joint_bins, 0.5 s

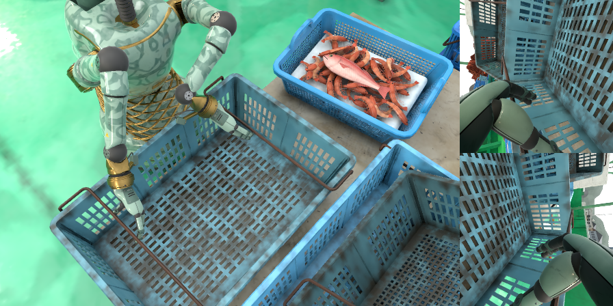R joints 138 -7 -32 115 -20 17 0, 428 -372 415, 0 -56 -83, 100 1 0, 81, tips 13 -10 103, 18 89 104, 3 90 105. L joints 115 -5 65 89 76 94 -101, 425 41 421, 0 57 -82, -100 -1 0, 81, tips 13 10 103, 18 -89 104, 3 -90 105. Torso joints 128. Camera 897 -436 1409, -37 35 -86, 72 70 -3

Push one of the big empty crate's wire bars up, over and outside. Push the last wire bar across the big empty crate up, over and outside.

197 207 148 83 77 43 100 255 128 128 128 128 128 128 128 128 128 161 172 142 154 142 139 140 255 128 128 128 128 128 128 128 128 128 128
